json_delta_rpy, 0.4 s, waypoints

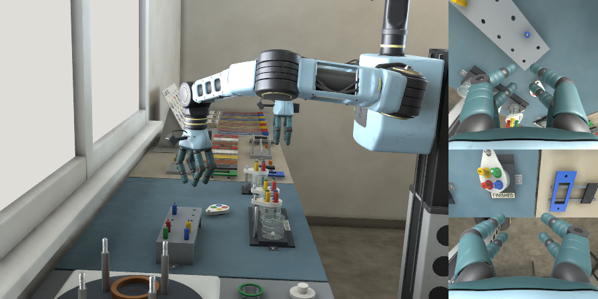R 320 -356 971, 0 0 -100, 9 -100 0, 55, tips 18 -35 131, 19 35 131, -19 36 131, -19 -35 131. L 539 97 942, -1 0 -100, 76 -65 -1, 19, tips 19 18 131, 19 -18 131, -19 -18 131, -19 18 131. Base. Camera 325 1374 1313, 11 -97 -22, -99 -12 3

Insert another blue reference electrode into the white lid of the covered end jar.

{"right": {"position": {"x": 0.0, "y": 0.0, "z": -0.1}, "rotation": {"roll": 0.0, "pitch": 0.1, "yaw": 0.0}, "index": {"index_x": 0.0, "index_y": 0.3, "index_z": 0.0}, "middle": {"middle_x": 0.0, "middle_y": 0.3, "middle_z": 0.0}, "ring": {"ring_x": 0.0, "ring_y": -0.3, "ring_z": 0.0}}, "left": {"position": {"x": 32.7, "y": 28.3, "z": -35.7}, "rotation": {"roll": 0.0, "pitch": -0.8, "yaw": 0.0}, "thumb": {"thumb_x": 0.0, "thumb_y": 0.6, "thumb_z": 0.0}, "index": {"index_x": 0.0, "index_y": -0.1, "index_z": 0.0}, "middle": {"middle_x": 0.0, "middle_y": -0.1, "middle_z": -0.1}, "ring": {"ring_x": 0.0, "ring_y": 0.1, "ring_z": 0.4}}}
